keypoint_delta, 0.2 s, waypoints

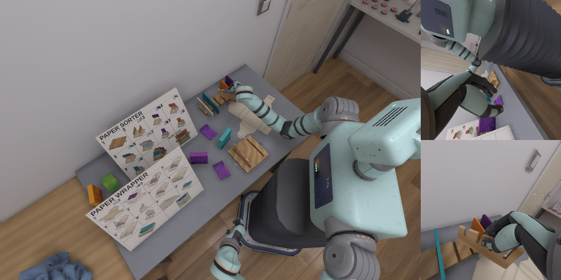R 110 956 777, -39 89 22, 32 -9 94, 0, tips 13 32 104, 20 45 105, 3 45 105. L 89 915 90, -21 91 36, -72 11 -69, 26, tips 13 -20 104, 20 -58 106, 6 -59 105. Base. Camera 1107, 1 89 45, 100 -1 0

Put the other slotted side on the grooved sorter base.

R511504492499500487491501480t503521491i497490496m501490494 L500500500496500497503500503t500501500m500500500 B500500500
